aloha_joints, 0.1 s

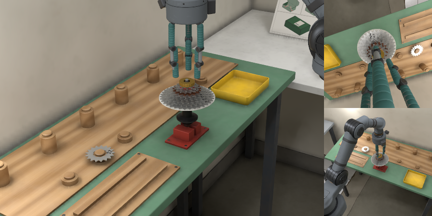R joints 3 9 37 88 -17 65 125, 619 -95 193, 0 1 -100, -42 91 1, 47. Torso joints 864. Base. Camera -37 982 775, 50 -72 -48, -83 -55 -3
[0.061, 0.152, 0.648, 1.533, -0.300, 1.128, 2.185, 0.37, 0.864, 0.000, 0.000, 0.000]

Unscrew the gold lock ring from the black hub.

[0.033, 0.190, 0.670, 1.546, -0.287, 1.086, 2.347, 0.37, 0.864, 0.000, 0.000, 0.000]
